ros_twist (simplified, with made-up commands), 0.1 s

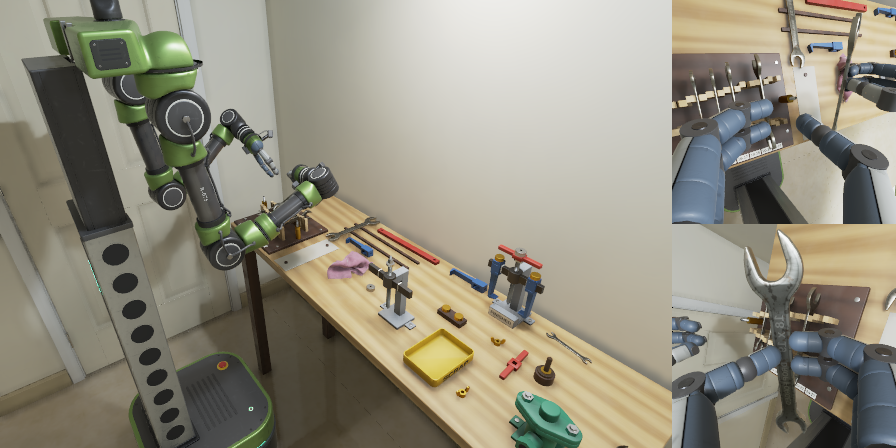R 493 -44 1060, 28 68 -68, 30 -73 -61, 7, tips 0 -11 129, 12 13 131, -12 13 131. L 461 81 1097, 34 -47 -81, -25 -88 41, 21, tips 0 20 145, 12 -18 146, -12 -19 147. Base. Camera -190 -1183 1679, 51 70 -50, 80 -60 -2

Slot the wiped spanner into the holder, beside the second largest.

right_twist: {linear: {x: 0.024, y: 0.082, z: 0.108}, angular: {x: 0.41, y: -0.38, z: 0.20}}
right_gripper: {position: 0.000}
right_thumb: {thumb_x: 0.000, thumb_y: 0.000, thumb_z: 0.000}
right_index: {index_x: 0.000, index_y: 0.000, index_z: 0.000}
right_middle: {middle_x: 0.000, middle_y: 0.000, middle_z: 0.000}
left_twist: {linear: {x: -0.019, y: -0.046, z: 0.107}, angular: {x: -0.53, y: -0.29, z: -0.15}}
left_gripper: {position: 0.021}
left_thumb: {thumb_x: 0.000, thumb_y: 0.000, thumb_z: 0.000}
left_index: {index_x: 0.000, index_y: 0.000, index_z: 0.000}
left_middle: {middle_x: 0.000, middle_y: 0.000, middle_z: 0.000}
cmd_vel: {linear: {x: 0.000, y: 0.000}, angular: {z: 0.00}}
